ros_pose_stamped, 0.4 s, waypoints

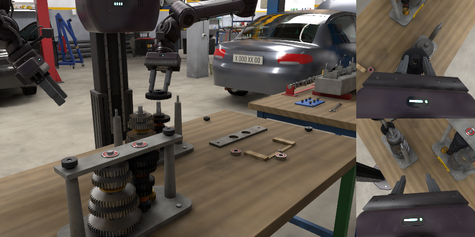R 406 -330 245, 18 54 -82, 95 -31 0, 53. L 371 -18 227, 38 -41 -83, -74 -67 0, 37. Base. Camera 1292 -513 439, -82 50 -29, 53 85 -1
right_pose: {position: {x: 0.4056, y: -0.3301, z: 0.2454}, orientation: {x: -0.772, y: -0.561, z: -0.242, w: 0.174}}
right_gripper: {position: 0.0535}
left_pose: {position: {x: 0.3709, y: -0.0179, z: 0.2266}, orientation: {x: 0.875, y: -0.385, z: 0.267, w: 0.118}}
left_gripper: {position: 0.0373}
base: {forward: 0.0000, left: 0.0000, turn_left: 0.000}

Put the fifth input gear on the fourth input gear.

right_pose: {position: {x: 0.4053, y: -0.3299, z: 0.2454}, orientation: {x: -0.772, y: -0.562, z: -0.241, w: 0.173}}
left_pose: {position: {x: 0.3711, y: -0.0179, z: 0.1967}, orientation: {x: 0.875, y: -0.385, z: 0.268, w: 0.119}}
left_gripper: {position: 0.0004}
base: {forward: -0.0001, left: 0.0001, turn_left: 0.000}
